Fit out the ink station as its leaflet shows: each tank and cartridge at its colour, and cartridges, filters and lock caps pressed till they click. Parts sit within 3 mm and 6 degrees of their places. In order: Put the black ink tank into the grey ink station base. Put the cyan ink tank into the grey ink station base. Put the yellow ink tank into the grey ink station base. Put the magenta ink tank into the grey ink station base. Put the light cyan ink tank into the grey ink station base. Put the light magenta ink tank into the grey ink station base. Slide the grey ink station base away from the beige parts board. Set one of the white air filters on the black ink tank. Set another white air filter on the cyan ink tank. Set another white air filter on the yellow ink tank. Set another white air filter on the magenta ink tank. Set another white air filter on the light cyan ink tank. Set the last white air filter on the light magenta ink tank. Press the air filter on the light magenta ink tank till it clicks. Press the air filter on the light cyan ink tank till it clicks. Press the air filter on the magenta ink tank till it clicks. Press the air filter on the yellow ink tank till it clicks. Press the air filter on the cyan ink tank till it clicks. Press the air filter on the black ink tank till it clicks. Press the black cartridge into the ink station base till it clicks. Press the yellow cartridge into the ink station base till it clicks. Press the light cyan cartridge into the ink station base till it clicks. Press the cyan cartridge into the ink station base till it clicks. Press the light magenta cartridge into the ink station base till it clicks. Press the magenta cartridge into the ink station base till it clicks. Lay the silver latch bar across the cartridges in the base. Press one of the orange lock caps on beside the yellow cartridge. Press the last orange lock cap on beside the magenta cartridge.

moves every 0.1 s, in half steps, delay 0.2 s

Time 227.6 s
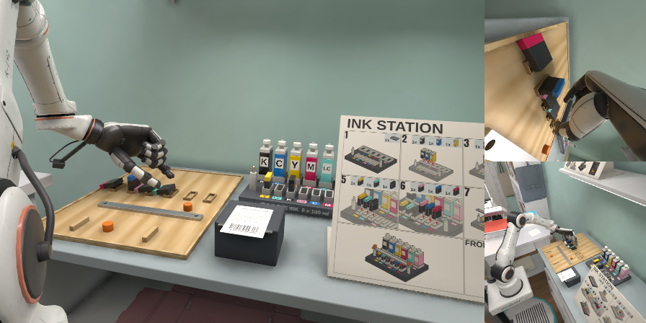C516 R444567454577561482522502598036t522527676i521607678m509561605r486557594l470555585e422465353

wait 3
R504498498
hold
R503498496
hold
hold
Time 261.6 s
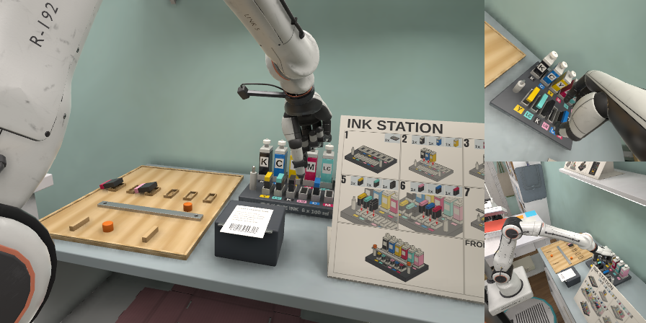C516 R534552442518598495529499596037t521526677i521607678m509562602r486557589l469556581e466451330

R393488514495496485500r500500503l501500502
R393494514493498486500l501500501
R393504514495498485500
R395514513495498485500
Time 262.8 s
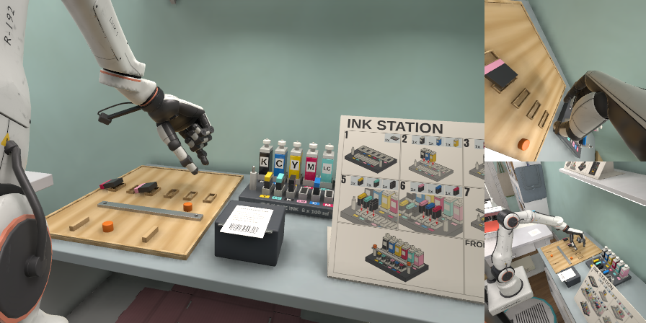C516 R464557452554583486524500597036t521527677i521607678m509562605r486557593l470556584e438452339

R399526513496496484500
R405524512496496484500
R420520509496498488500
R436518506497498490500
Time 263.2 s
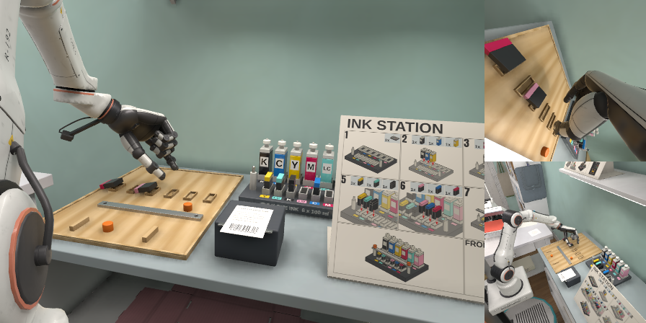C516 R442562456564575485522501598036t521527677i521607678m509562605r486557593l470556584e426460348

R462516504
R480516501499498498500
R496506500
R501502497500500500500
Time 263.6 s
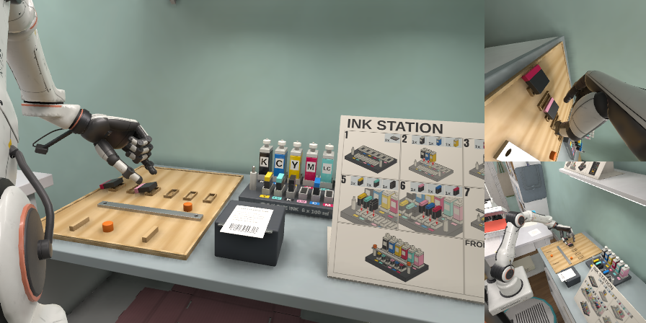C516 R431566457569571484521501598036t521527677i521607678m509562605r486557593l470556584e420465352

hold
R501498497
hold
hold
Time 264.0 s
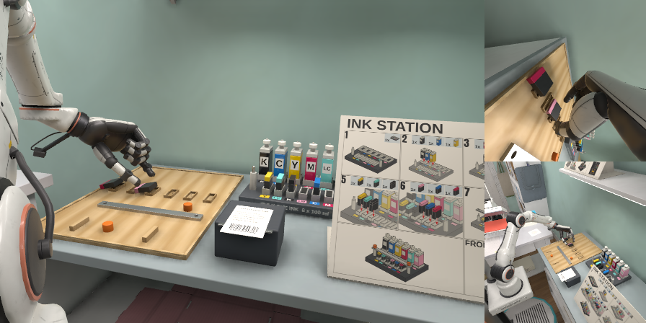C516 R430567457569570484521502598036t521527677i521607678m509562605r486557593l470556584e419466353

hold
hold
hold
R505498497
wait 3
R501506497501502497500
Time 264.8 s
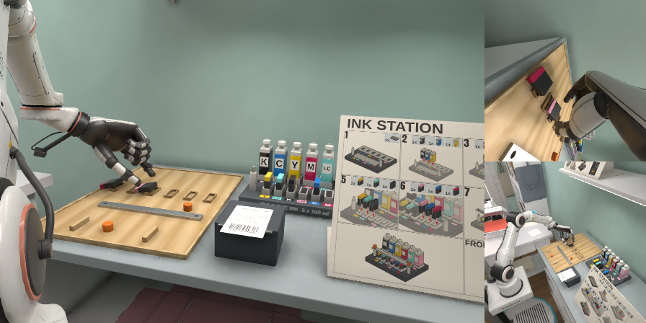C516 R430567457569570484521502598036t521527677i521607678m509562605r486557593l470556584e419466353

R500516500
R500522500
R501520497
R503516496
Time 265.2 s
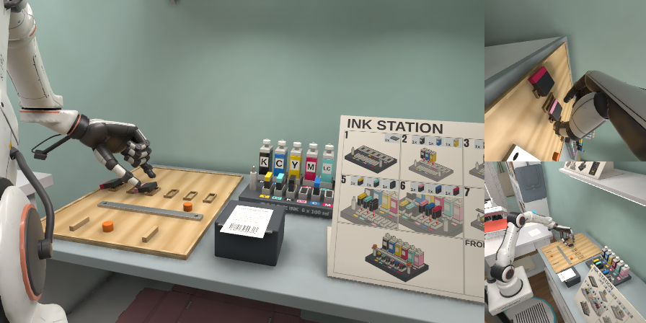C516 R430569457570570484522501598036t521527677i521607678m509562605r486557593l470556584e419467354

R501510497
R501504497
hold
hold
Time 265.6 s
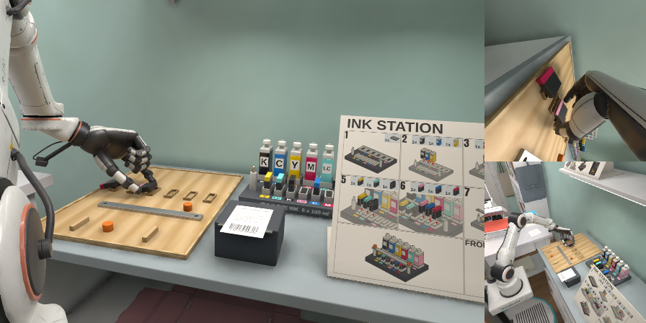C516 R430573457570570483522501598036t521527677i521607678m509562605r486557593l470556584e418469355

hold
Rt500505500i500495500
hold
Rt500505500i500495500
Rt500504500i500495500
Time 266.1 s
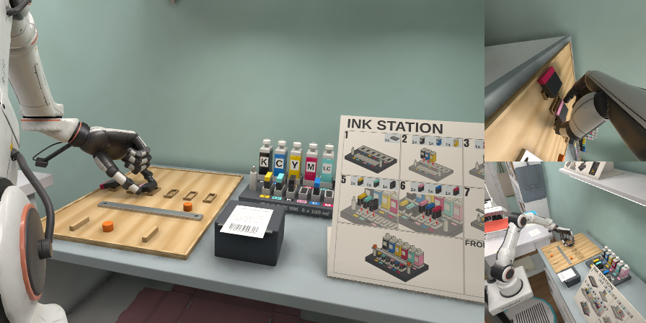C516 R430573457570570484522501598031t521530677i521603678m509562605r486557593l470556584e418469355

Rt500504500i500495500
Rt500504500i500495500
Rt500504500i500495500
Rt501500500i500499500
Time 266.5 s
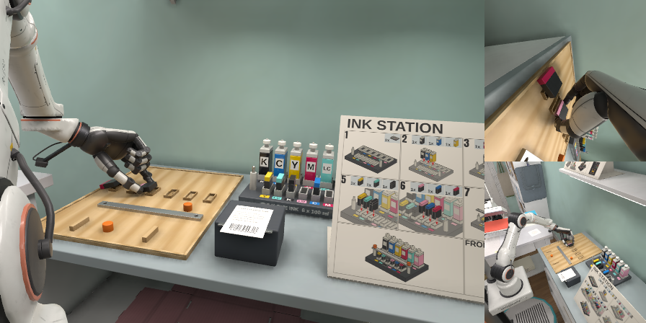C516 R430573457570570484522501598024t521535677i521598678m509562605r486557593l470556584e418469355

Rt501504499i501495499m499500499r500500499l500500499
Rt501509498i501491498m500500495r500500496l500500496
Rt501513497i501488497l501501496
Rm500500495r500500496l501501496
Rt501513497i501488497m500500496r500500496l501501496
Rm500500496r500501496
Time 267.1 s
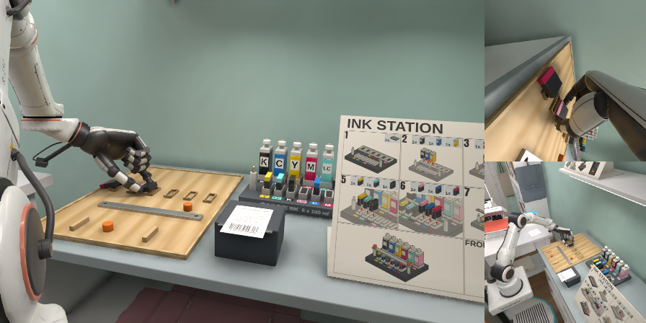C516 R430573457570570484522501598022t521536676i522596678m509562600r486557590l470556581e418469355

Rt501512498m500500496r500501496l500501497
Rm500500496r500501496l500501497
R502488499501500502500m500500496r500501496l500501497
R504470500503500505500m500500496r500501496l500501497
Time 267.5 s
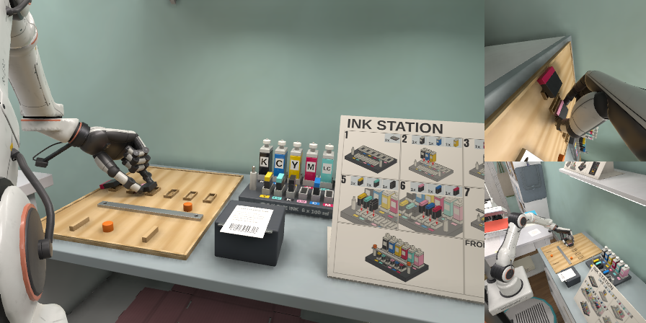C516 R430573457570570484522501598022t521536676i521596678m509562595r486558585l470558577e418469355

R510462502504500516500
R516472505505500527500m500501497r499502498l500501498
R520480508508500534500
R521484510508502538500
